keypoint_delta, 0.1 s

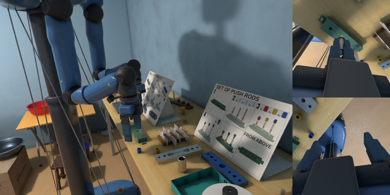R -89 376 743, 0 100 0, -30 0 -95, 94. L -86 406 1139, 1 100 0, 76 0 -64, 10. Base. Camera 573, -3 31 95, 100 10 0

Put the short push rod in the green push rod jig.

R501500500 L469529506491501507506500494 B500500500
